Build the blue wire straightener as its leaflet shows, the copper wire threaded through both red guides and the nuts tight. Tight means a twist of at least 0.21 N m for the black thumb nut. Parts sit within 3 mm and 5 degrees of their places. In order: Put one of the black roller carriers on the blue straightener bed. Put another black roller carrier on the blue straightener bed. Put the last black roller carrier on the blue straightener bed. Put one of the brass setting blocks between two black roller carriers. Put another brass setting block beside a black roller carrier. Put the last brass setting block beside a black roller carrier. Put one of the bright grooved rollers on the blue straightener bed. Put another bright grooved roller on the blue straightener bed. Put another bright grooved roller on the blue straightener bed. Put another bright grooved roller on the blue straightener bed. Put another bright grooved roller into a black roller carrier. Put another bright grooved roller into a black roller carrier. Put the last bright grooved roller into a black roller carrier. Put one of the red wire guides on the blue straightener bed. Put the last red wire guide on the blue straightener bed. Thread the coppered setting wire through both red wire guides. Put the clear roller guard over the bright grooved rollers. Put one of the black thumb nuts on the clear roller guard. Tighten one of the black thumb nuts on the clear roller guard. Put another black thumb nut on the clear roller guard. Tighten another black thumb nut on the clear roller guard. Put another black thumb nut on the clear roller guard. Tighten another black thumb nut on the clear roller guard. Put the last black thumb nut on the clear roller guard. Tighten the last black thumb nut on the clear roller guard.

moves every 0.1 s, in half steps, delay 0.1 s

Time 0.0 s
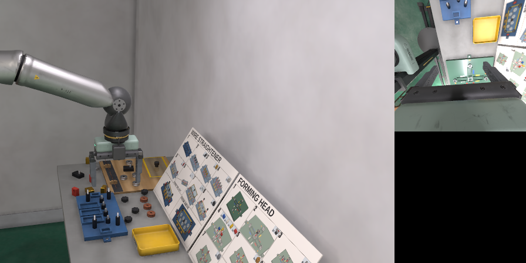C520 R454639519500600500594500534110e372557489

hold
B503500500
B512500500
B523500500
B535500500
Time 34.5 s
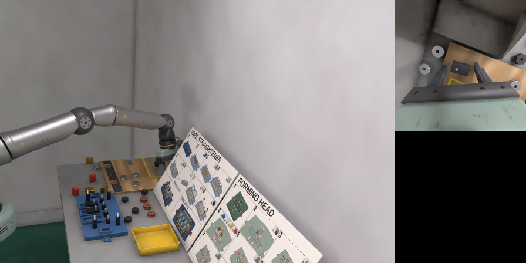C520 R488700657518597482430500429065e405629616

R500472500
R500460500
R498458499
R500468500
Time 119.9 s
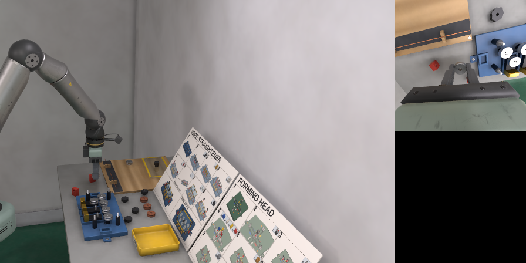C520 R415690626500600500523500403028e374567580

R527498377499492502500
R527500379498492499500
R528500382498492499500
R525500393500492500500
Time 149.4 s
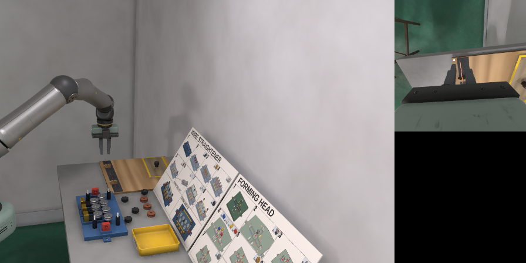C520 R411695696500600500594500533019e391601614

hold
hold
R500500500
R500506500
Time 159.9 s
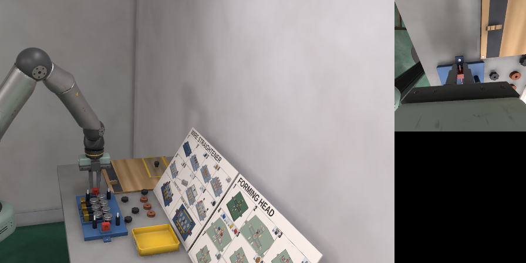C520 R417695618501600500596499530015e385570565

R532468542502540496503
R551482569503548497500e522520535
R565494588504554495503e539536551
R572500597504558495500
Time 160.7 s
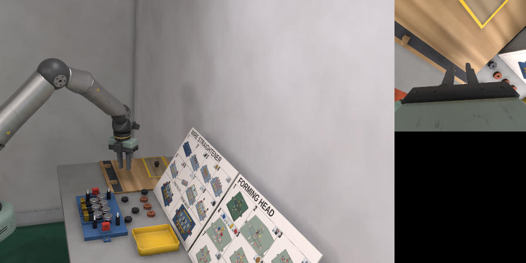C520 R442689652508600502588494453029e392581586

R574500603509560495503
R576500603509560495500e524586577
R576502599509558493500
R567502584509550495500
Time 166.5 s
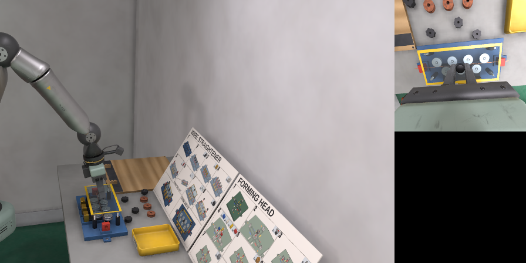C520 R431686584517598506534500406021e364560559

R500508500
R500508500
R500508500e510504491
R500508500e510504491
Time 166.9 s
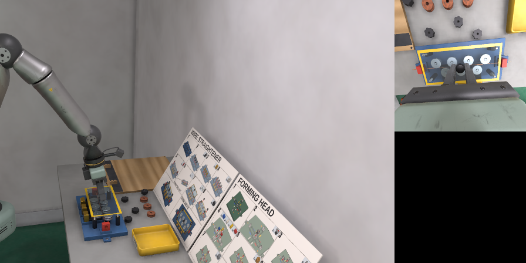C520 R431688584517598506534500406021e366561559

R501508498e507504499
R500508500
R500508500
R500508500
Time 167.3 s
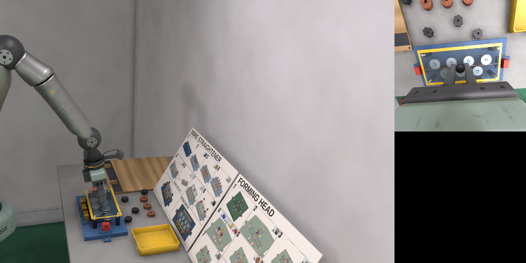C520 R431690584517598506534500406021e368561558

R500508500
hold
hold
R500502500500498500515
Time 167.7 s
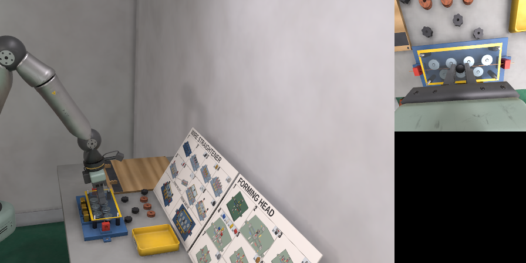C520 R431691584517598506534500406021e369562559

R500502500500498500508
hold
hold
R500498500
R502484501499494502500
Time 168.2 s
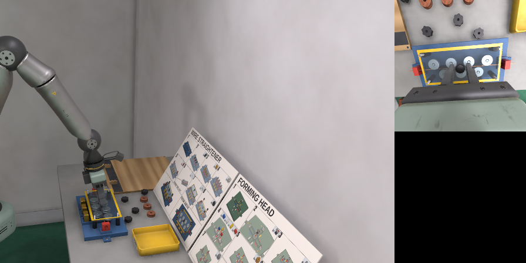C520 R431691584517598506535500406029e369562559

R506472502497488503503
R517470505494480504500
R536474513494472504500
R562486522493464506500
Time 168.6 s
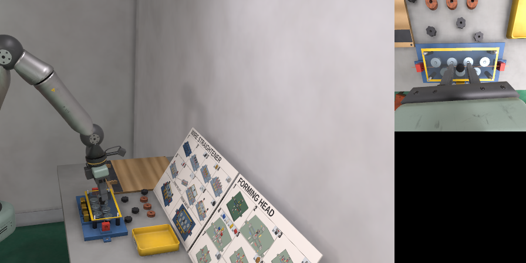C520 R433686584514599505543498410032e368561558

R582496528492458508505
R586510527492454508500
R576520525492454508503
R559540520494454508500
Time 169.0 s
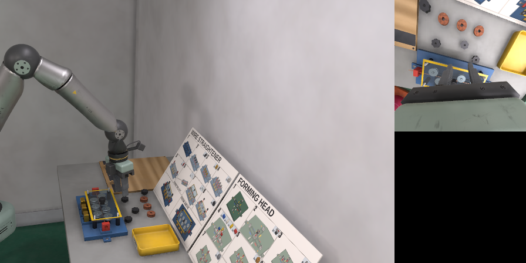C520 R449685590507600503569497428037e382568557

R538554514497458507500
R519548506498468506500
R506536502497480503500
R500520500
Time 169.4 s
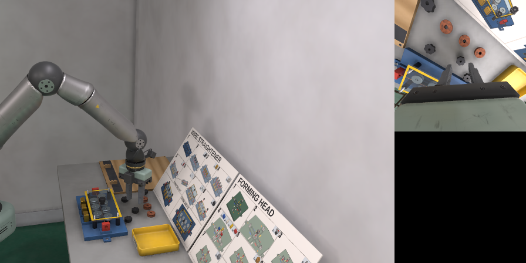C520 R458695593500600501588500453040e397579558

R501506498500498500500
hold
hold
R499510502
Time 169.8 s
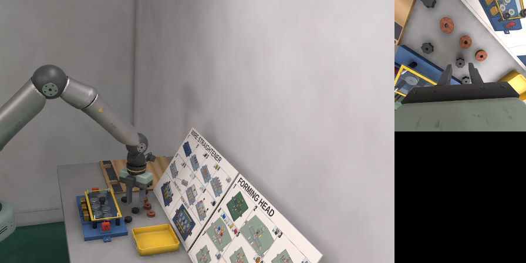C520 R458697593500600500590500456040e398581558

R502520501
R502526501
R500526500
R500522500
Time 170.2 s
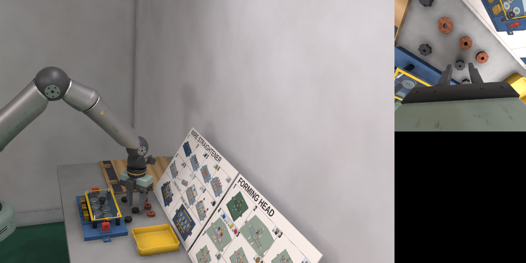C520 R459701593500600500590500456040e400582559

R500514500
R500508500
hold
R500500500
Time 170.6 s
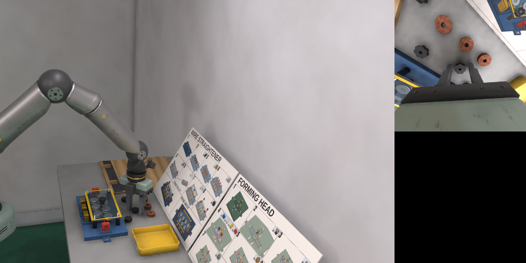C520 R458705593500600500590500456040e402584559

R500498500500500500473
hold
hold
hold
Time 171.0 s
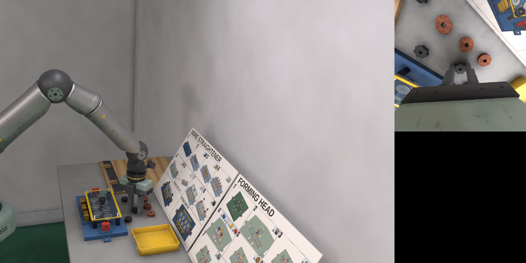C520 R459704593500600500590500456027e402584559

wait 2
R500484500
R500464500500496500500
R496438494500480500500e473474476
R494424484500464500500
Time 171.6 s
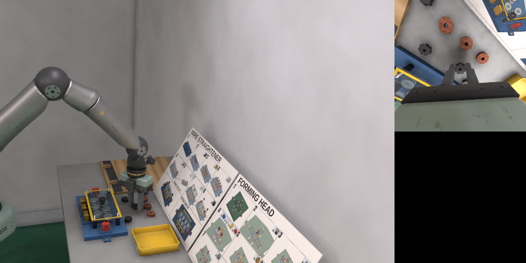C520 R458699593500600500591500459027e400582559

R487430464500452500500
R479448448500446500500
R469470424500446500500
R463488411499448502500
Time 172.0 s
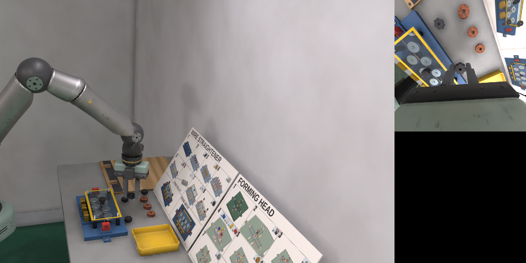C520 R455685584501600500600499496027e391574550

R467498417499454502500
R473502435500464500500
R484512461500472500500
R492518482500480500500
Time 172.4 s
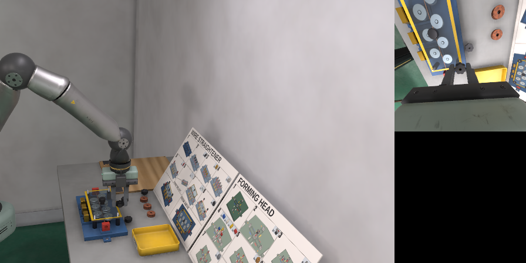C520 R448685567501600500596499528027e382570540

R498514495
R498504499500498500500
R500500500
hold
hold
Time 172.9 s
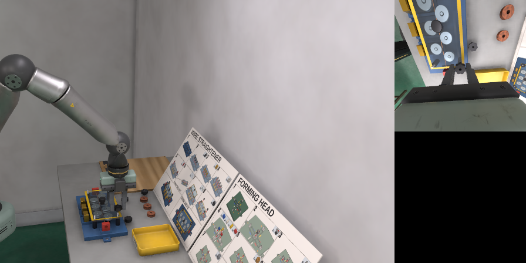C520 R447687566500600500594500534027e383571538

hold
R500502500
R500506500
R500508500
R500510500
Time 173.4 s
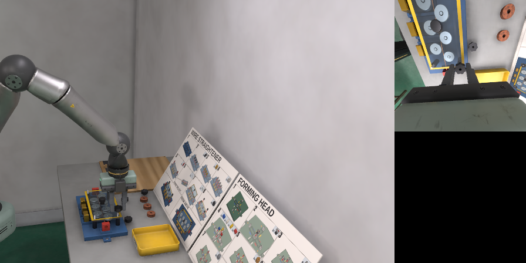C520 R447688566500600500594500534027e383571538

R500510500
R500510500
R500508500
R500508500
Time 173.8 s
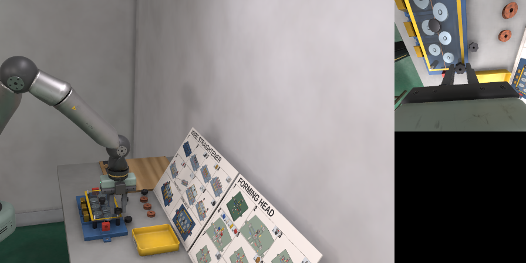C520 R447690566500600500594500534027e384572538

R500506500
hold
hold
R502502501500548500500e501498509
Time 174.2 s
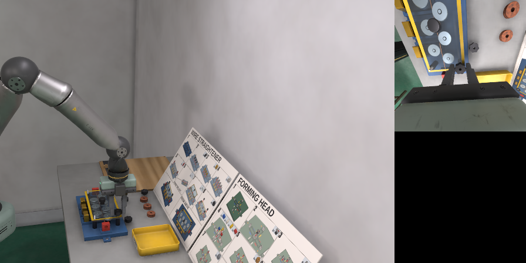C520 R447691566500600500594500534027e385572538

R502500501500596500500
R502500501500612500500
R502502501500614500500
R502502501500614500500
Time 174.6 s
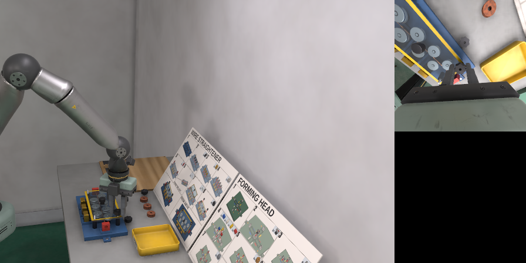C520 R447691566500600500594500466027e385571543

R502502501500612500500
R502502501500612500500e498496525
R502502501500612500500
R502502501500612500500
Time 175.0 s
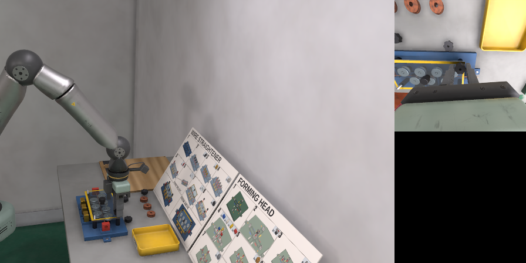C520 R447691566500600500535500406027e384570550

R502502501500612500500
R502502501500612500500
R502502501500612500500
R502502501500612500500
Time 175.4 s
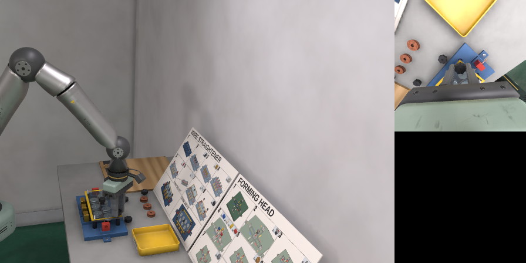C520 R447691565500600500451500413027e383569558

R502502501500612500500e499502523
R502502501500612500500
R502502501500614500500
R502502501500614500500
